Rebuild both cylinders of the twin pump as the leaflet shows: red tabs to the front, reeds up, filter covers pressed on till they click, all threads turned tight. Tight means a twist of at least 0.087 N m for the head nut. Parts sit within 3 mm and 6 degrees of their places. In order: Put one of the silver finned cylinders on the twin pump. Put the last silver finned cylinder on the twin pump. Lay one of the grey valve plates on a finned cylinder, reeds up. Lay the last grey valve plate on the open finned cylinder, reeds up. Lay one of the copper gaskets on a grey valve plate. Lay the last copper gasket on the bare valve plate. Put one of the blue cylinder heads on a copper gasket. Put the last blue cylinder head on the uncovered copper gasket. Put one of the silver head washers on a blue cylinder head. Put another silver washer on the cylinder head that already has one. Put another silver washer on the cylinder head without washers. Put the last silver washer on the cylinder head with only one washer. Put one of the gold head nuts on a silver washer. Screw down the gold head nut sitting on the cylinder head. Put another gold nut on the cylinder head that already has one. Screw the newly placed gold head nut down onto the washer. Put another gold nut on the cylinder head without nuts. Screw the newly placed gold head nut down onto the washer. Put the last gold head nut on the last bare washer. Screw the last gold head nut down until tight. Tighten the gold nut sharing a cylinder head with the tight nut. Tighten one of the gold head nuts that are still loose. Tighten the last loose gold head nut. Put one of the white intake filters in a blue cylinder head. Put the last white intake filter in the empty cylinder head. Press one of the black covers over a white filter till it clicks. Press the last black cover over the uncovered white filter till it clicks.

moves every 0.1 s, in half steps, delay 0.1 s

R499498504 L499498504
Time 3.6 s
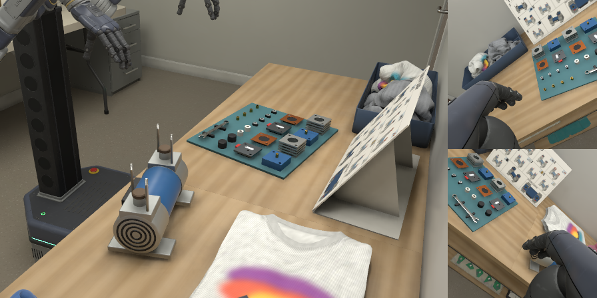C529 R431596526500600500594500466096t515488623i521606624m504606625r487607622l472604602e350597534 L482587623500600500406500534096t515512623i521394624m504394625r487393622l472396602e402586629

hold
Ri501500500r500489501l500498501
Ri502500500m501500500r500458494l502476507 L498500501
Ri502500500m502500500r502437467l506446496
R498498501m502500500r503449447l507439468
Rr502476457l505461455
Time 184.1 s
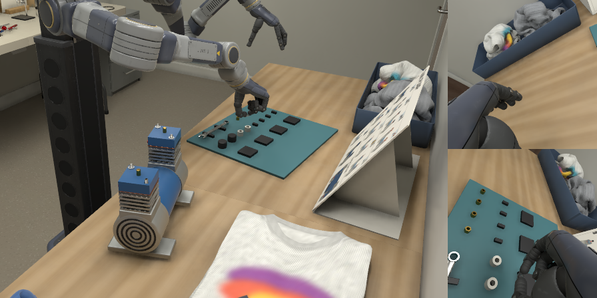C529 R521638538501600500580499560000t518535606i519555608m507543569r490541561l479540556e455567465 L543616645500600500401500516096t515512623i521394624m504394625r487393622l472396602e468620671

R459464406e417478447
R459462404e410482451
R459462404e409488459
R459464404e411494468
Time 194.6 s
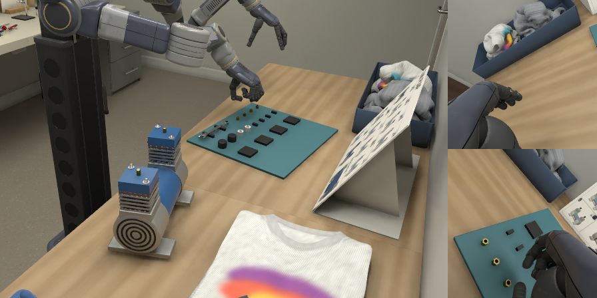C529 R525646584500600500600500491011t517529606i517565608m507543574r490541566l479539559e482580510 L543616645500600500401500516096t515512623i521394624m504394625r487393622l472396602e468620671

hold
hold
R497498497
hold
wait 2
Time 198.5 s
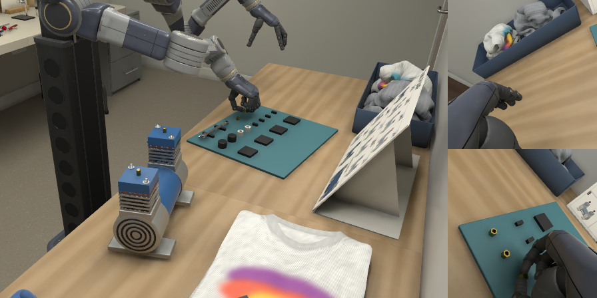C529 R525654583500600500600500491000t518535606i519556608m507544563r490542557l478541551e481584511 L543616645500600500401500516096t515512623i521394624m504394625r487393622l472396602e468620671

R498482499
hold
R498498499
hold
R495496495500498500500
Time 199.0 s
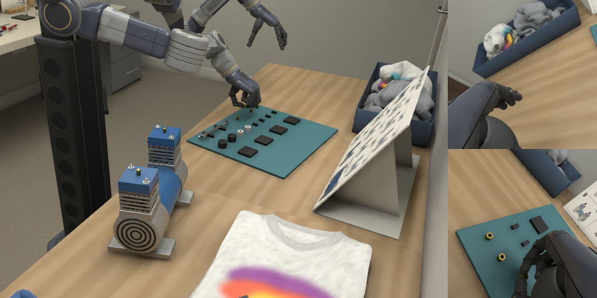C529 R525652583500600500600500490001t518535606i519556608m507545562r490543556l478542551e481584510 L543616645500600500401500516096t515512623i521394624m504394625r487393622l472396602e468620671

R487484478500496500500e497486472
R476468456500492500500e492476446
R466458433500488500500e480474418
R458456416500484500500e467470398
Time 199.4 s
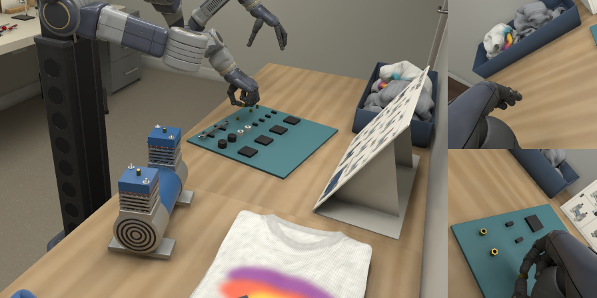C529 R521647577500600500600500495001t518535606i519556608m507545562r490543556l478542551e479579499 L543616645500600500401500516096t515512623i521394624m504394625r487393622l472396602e468620671

R453456411500482500500e457464397
R451456410499482502500e445462396
R453458411499482502500e432462397
R454456409500482500500e420458404
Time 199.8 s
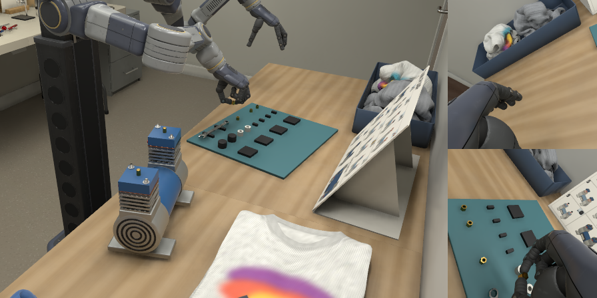C529 R511637555500600500600500510001t518535606i519556608m507545562r490543556l478542551e467571476 L543616645500600500401500516096t515512623i521394624m504394625r487393622l472396602e468620671

R454456409499484502500e410456410
R453456411499484502500e396450416
R453458411500482500500e384450430
R453458411500482500500e369450438
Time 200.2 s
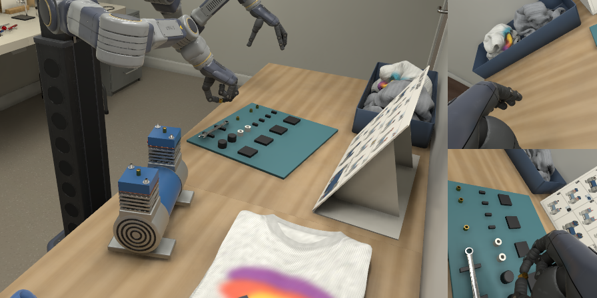C529 R502628538500600500598500521001t518535606i519556608m507545562r490543556l478542551e444561458 L543616645500600500401500516096t515512623i521394624m504394625r487393622l472396602e467620671

R453456411499482502500e363448455
R453456411499484502500e356472466
R454458409502484501500e354498482
R454460409502482501500e357510493
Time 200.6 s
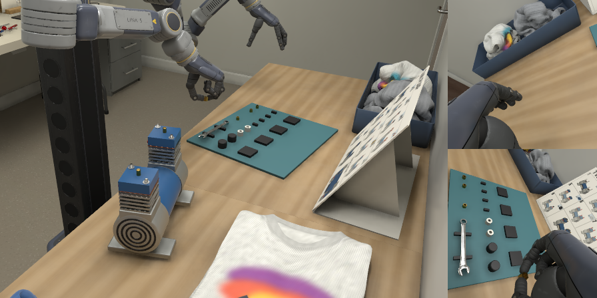C529 R491618516500600500594500535001t518535606i519556608m507545562r490543556l478542551e412555450 L543616645500600500401500516096t515512623i521394624m504394625r487393622l472396602e468620671

R454466407499482502500
R453472405499482502500
R451480404499482502500
R451488404499480502500e418540522
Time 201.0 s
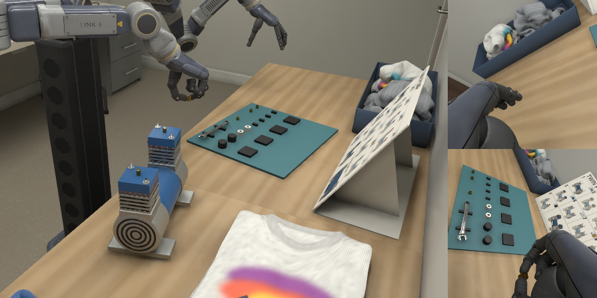C529 R482612498500600500589500545001t518535606i519556608m507545562r490543556l478542551e386561453 L543616645500600500401500516096t515512623i521394624m504394625r487393622l472396602e468620671

R451498404499480502500e439540521
R454504409499484502500e454534519
R463510428499488502500e474526514
R474516452499490502500e483524508
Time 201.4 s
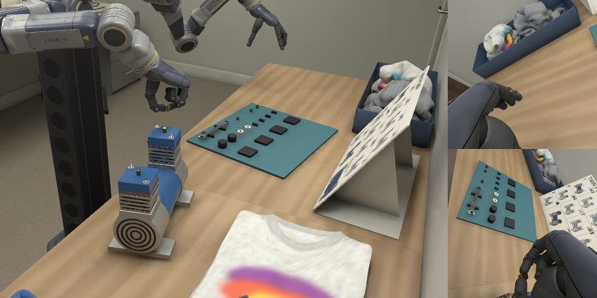C529 R472611478500600500583500556001t518535606i519556608m507545562r490543556l478542551e375569458 L543616645500600500401500516096t515512623i521394624m504394625r487393622l472396602e468620671

R485512477e495510503
R495504495e498502499
Re501496498
hold
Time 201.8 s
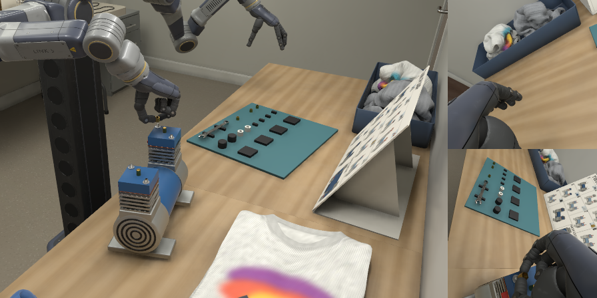C529 R470613473500600500581500559001t518535606i519556608m507545562r490543556l478542551e374570458 L543616645500600500401500516096t515512623i521394624m504394625r487393622l472396602e468620671

hold
hold
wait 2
R499500502
hold
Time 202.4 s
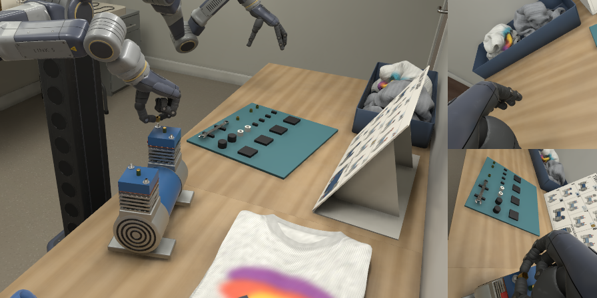C529 R470613473500600500581500559001t518535606i519556608m507545562r490543556l478542551e374570458 L543616645500600500401500516096t515512623i521394624m504394625r487393622l472396602e468620671

hold
R498500501
hold
R498502501t501504499i501495497
R498508501
R499512502
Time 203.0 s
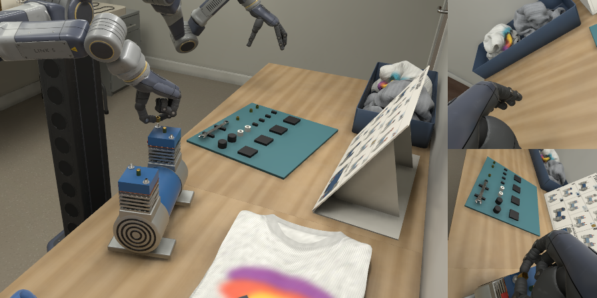C529 R470614474499600500581500559001t518534606i519555608m507545562r490543556l478542551e374571458 L543616645500600500401500516096t515512623i521394624m504394625r487393622l472396602e468620671

R499510502t501505498i501494496
R498506501
R498504501
hold
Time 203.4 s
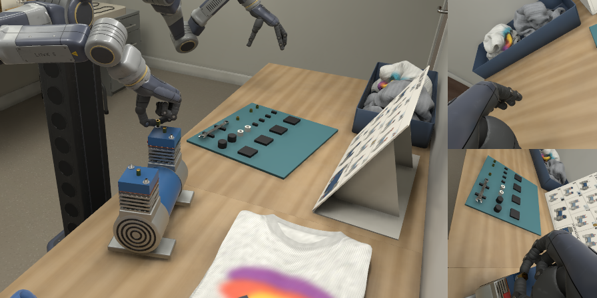C529 R470616474500600500581500559001t518534606i519555607m507545562r490543556l478542551e374572458 L543616645500600500401500516096t515512623i521394624m504394625r487393622l472396602e468620671

hold
R498500499
R498498499
hold
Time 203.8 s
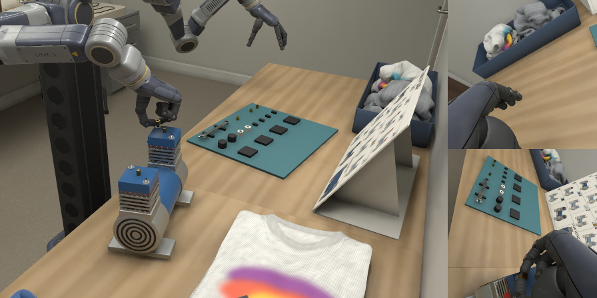C529 R470616474500600500581500559001t519534606i519555607m507545562r490543556l478542551e375572458 L543616645500600500401500516096t515512623i521394624m504394625r487393622l472396602e468620671

hold
Rt500503499i500499499m500500501r500500501l500500501
Rt500498500i500504500m500500502r500499502
Ri501505500m500500503r500499503l500499502
Rt497498500i504503500l501499502
Rt494500500i506500500m500500502r500500502
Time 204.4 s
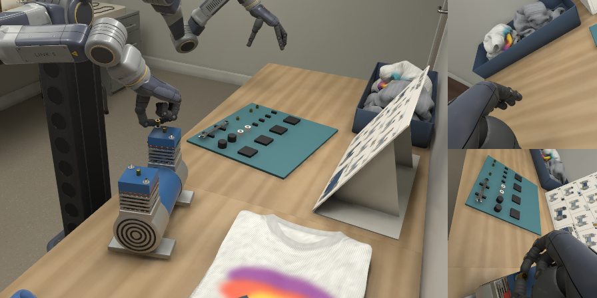C529 R470616473500600500581500559005t519532606i520559607m507545565r490542558l478542552e374572458 L543616645500600500401500516096t515512623i521394624m504394625r487393622l472396602e468620671

Rt492501500i507498500m500499502l501500502
Rt494502500i505497500r500500501
Rt498503499i501495499m500500502r500500501
Rt503506498i497493498r500500501
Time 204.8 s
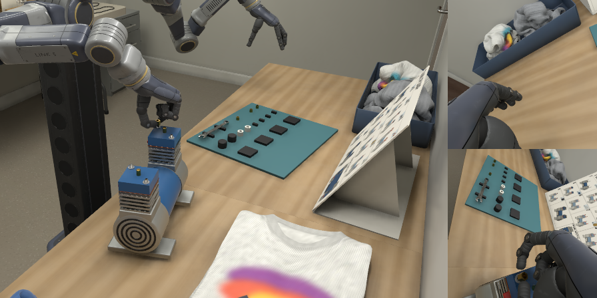C529 R470616473500600500581500559003t510533606i527557607m507544567r490542560l479541554e374572458 L543616645500600500401500516096t515512623i521394624m504394625r487393622l472396602e468620671

Rt505508498i495492497
Rt505506499i496495498r500500501
Rl500500501
Rt505506498m500500501
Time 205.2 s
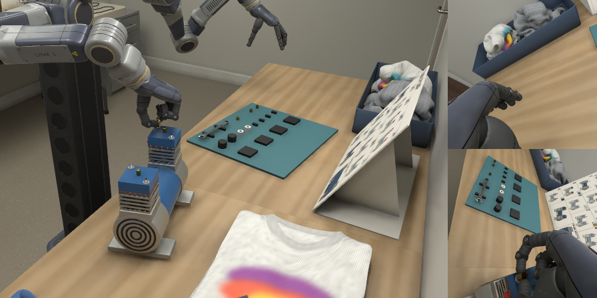C529 R470615473500600500581500559000t512535607i524554607m507545568r490542561l479541555e374572458 L543616645500600500401500516096t515512623i521394624m504394625r487393622l472396602e468620671

Rt505506497
Rt505506497i497495497
R498500501t505506497
Rt505506497i497495497
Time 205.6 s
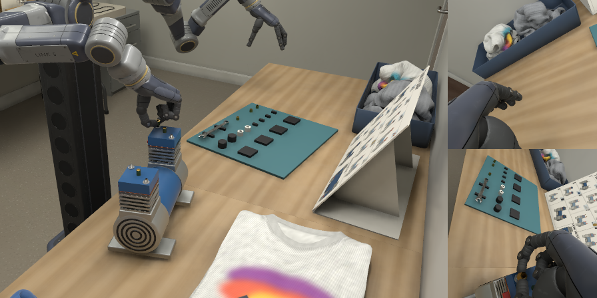C529 R470615473500600500581500559000t516534607i522555607m507545569r490542561l478541556e375572458 L543616645500600500401500516096t515512623i521394624m504394625r487393622l472396602e468620671

hold
Rt503506496
Rt501500499i499501499
Rt501498499i499504500
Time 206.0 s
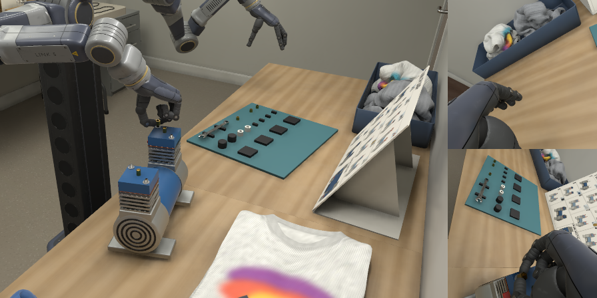C529 R470616473500600500581500559001t519534607i519555607m507545569r490542561l478541556e375572458 L543616645500600500401500516096t515512623i521394624m504394625r487393622l472396602e468620671

Rt501498499i499505499
Rt499498499i502503500
Rt494500500i505501500
Rt492501500i508498500r500500501
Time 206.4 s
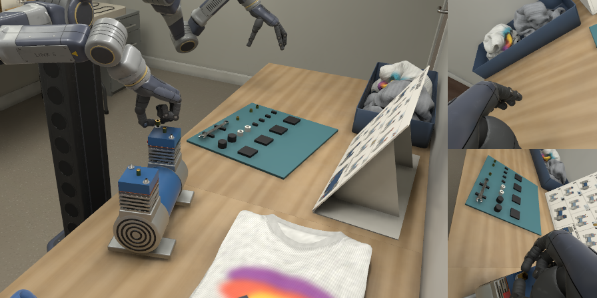C529 R470616473500600500581500559006t518532606i521560607m507545569r490542561l478541556e375572458 L543616645500600500401500516096t515512623i521394624m504394625r487393622l472396602e468620671

Rt492502500i507497500
Rt496503500i503496500
Rt500505500i498494499
Rt504507499i496492498
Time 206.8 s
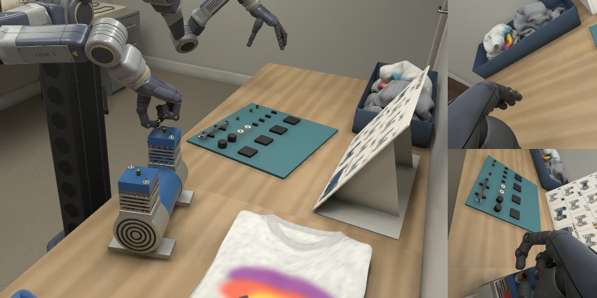C529 R470616473500600500581500559002t510534606i527556607m507545569r490542562l478541556e375572458 L543616645500600500401500516096t515512623i521394624m504394625r487393622l472396602e468620671

Rt506506499i496493498
Rt505505498i497495498
Rt505505498
Rt505505497i497496497
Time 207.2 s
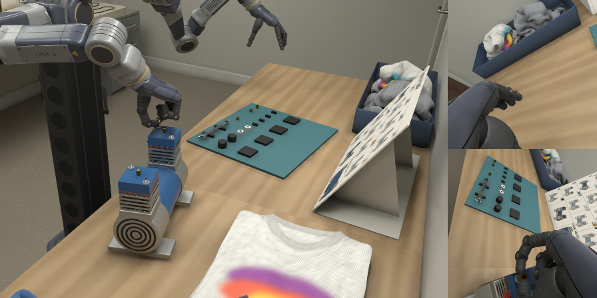C529 R470615473500600500581500559000t513535607i525553607m507545569r490542562l478541556e375572458 L543616645500600500401500516096t515512623i521394624m504394625r487393622l472396602e468620671

Ri497496497
Rt505506497i496496497
Rt505506497
hold
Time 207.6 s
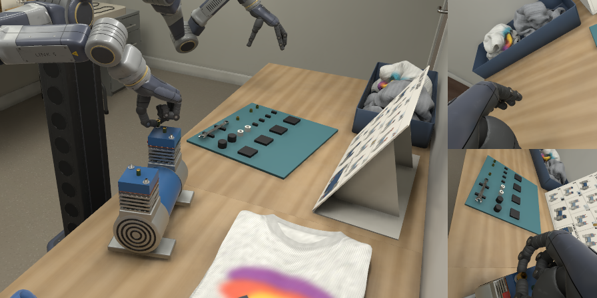C529 R470616473500600500581500559000t517534607i521555608m507545569r490542562l478541556e375572458 L543616645500600500401500516096t515512623i521394624m504394625r487393622l472396602e468620671

hold
Rt501500499i499500499
Rt502499499i499503499
Rt502498499i499505499
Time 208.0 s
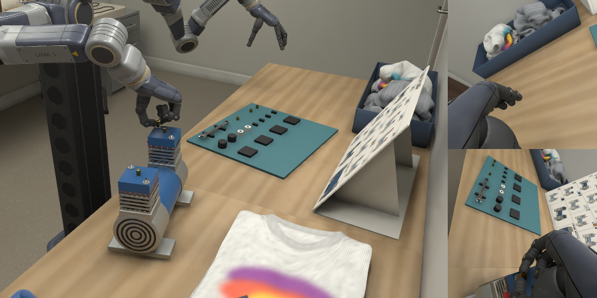C529 R470616473499600500581500559002t519534607i519556607m507545569r490542562l478541556e375572458 L543616645500600500401500516096t515512623i521394624m504394625r487393622l472396602e468620671

Rt500498500i500504500
Rt496499500i504502500
Rt492500500i507499500
Rt491502500i508497500
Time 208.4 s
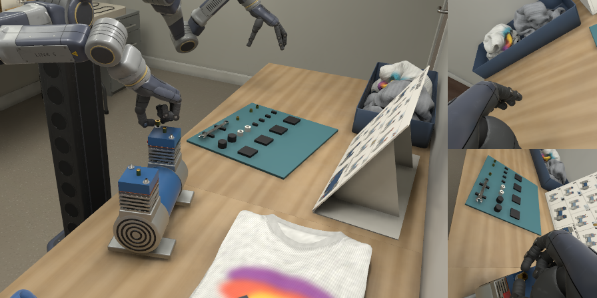C529 R470616473500600500581500559006t517532606i521560607m507545569r490542562l478541556e375572458 L543616645500600500401500516096t515512623i521394624m504394625r487393622l472396602e468620671

Ri504496500
Rt499504499i500495499
Rt503507499i496493498
Rt505508498i496492497
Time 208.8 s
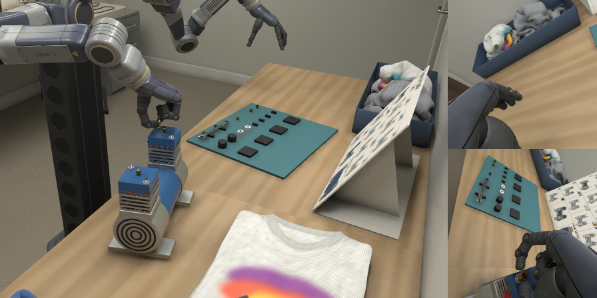C529 R470616473500600500581500559000t511534606i526555606m507545569r490542562l478541556e375572458 L543616645500600500401500516096t515512623i521394624m504394625r487393622l472396602e468620671

Rt505506498i497495498
Rt505505498
hold
Rt505505497i497495497
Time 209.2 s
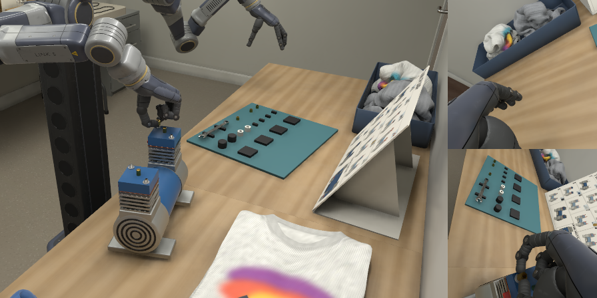C529 R470615473500600500581500559000t513535607i525554607m507545569r490542562l478541556e375572458 L543616645500600500401500516096t515512623i521394624m504394625r487393622l472396602e468620671

Rt505505497
Ri497495497
Rt504506497i497495497
Rt504506497
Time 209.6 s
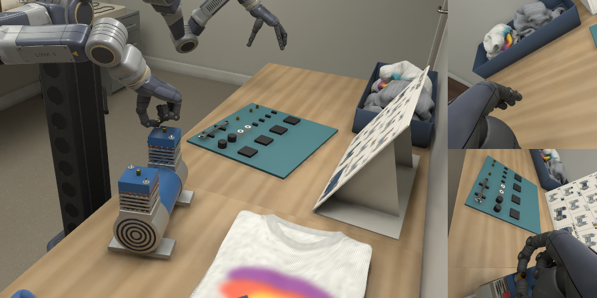C529 R470616473500600500581500559000t516534607i522554607m507545569r490542562l478541556e375572458 L543616645500600500401500516096t515512623i521394624m504394625r487393622l472396602e468620671

hold
Rt500500499i499502499
Rt500498499i500505499
Rt499498499
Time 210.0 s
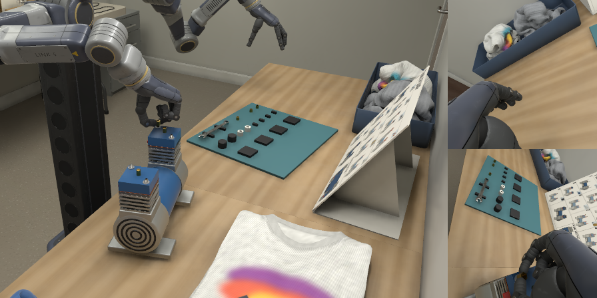C529 R470616473499600500581500559003t518533606i520557607m507545569r490542562l478541556e375572458 L543616645500600500401500516096t515512623i521394624m504394625r487393622l472396602e468620671

Rt497499500i503502500
Rt494500500i505500500
Rt493501500i506498500
Rt495502500i505497500
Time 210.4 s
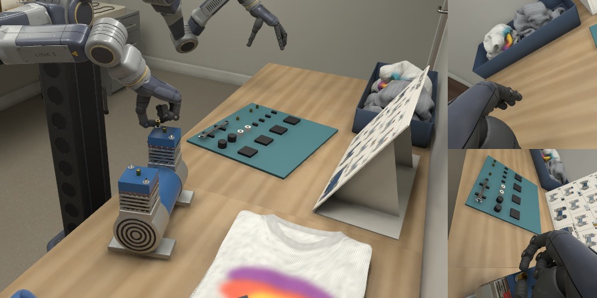C529 R470616473500600500581500559005t514532606i524559607m507545569r490542562l478541556e375572458 L543616645500600500401500516096t515512623i521394624m504394625r487393622l472396602e468620671

Rt499503500i502496500
Rt503506499i498494499
Rt504507499i495492498
Rt505506499
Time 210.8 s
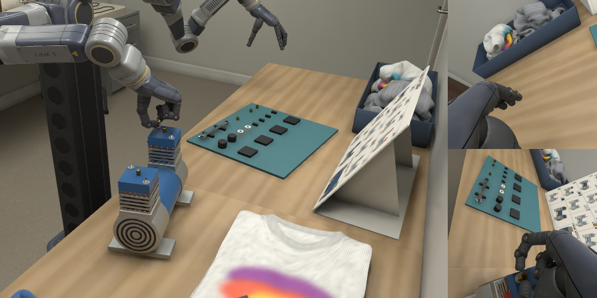C529 R470616473500600500581500559000t512535606i526554606m507545569r490542562l478541556e374572458 L543616645500600500401500516096t515512623i521394624m504394625r487393622l472396602e468620671

hold
hold
Rt504506497
hold
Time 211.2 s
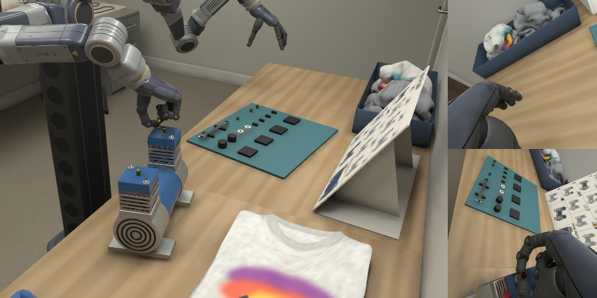C529 R470615473500600500581500559000t513535608i524554608m507545569r490542562l478541556e375572458 L543616645500600500401500516096t515512623i521394624m504394625r487393622l472396602e468620671

hold
hold
hold
hold
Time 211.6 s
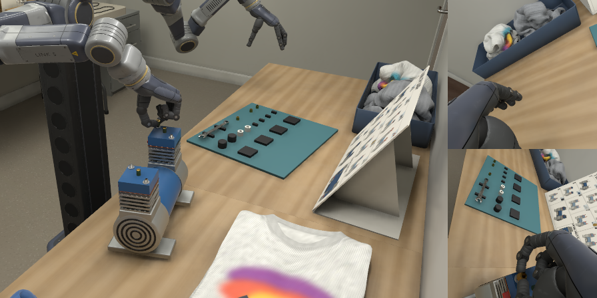C529 R470615473500600500581500559000t514535607i524554608m507545569r490542562l478541556e375572458 L543616645500600500401500516096t515512623i521394624m504394625r487393622l472396602e468620671

Rt502506497
Rt500502498i500499498
Rt498499499i501503499
Rt498498499i502504499
Rt500498500i500504500
Rt503498500i497503500
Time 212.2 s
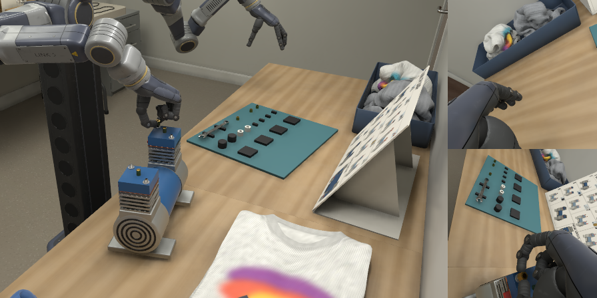C529 R470616473500600500581500559003t512533606i526557607m507545569r490542562l478541556e374572458 L543616645500600500401500516096t515512623i521394624m504394625r487393622l472396602e468620671

Rt506499500i495503500
Rt506499500i495502500
Rt499500500i500501500m500500501
Rt500499500i497502501m500499505r500499503l500500501
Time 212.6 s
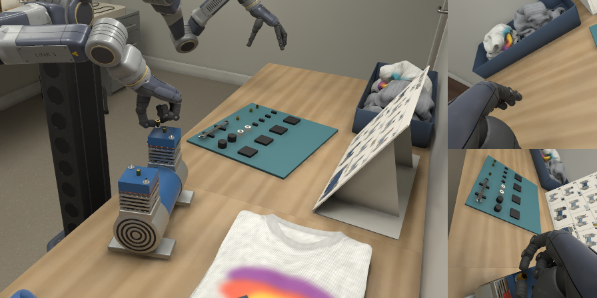C529 R470616473500600500581500559006t517532606i521560607m507545569r490542562l478541556e375572458 L543616645500600500401500516096t515512623i521394624m504394625r487393622l472396602e468620671

Ri498503501r500498504l501498504
Rt502503500i498498501r500499503
Rt501505500i499496500
Ri500495500
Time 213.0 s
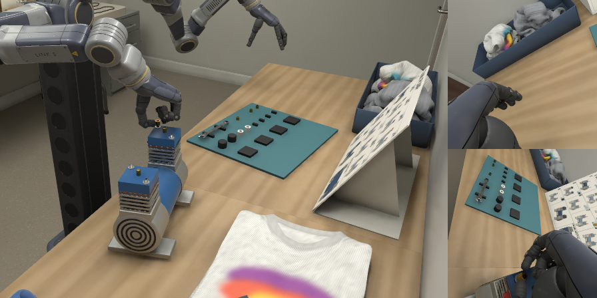C529 R470616473500600500581500559005t517532607i519561608m507544574r490540566l479539559e375572458 L543616645500600500401500516096t515512623i521394624m504394625r487393622l472396602e468620671

Rt500499500i500495500
Ri500495500
Rt500501499i500499499
Rt501505498i501498498m500500498r500500498l500500498
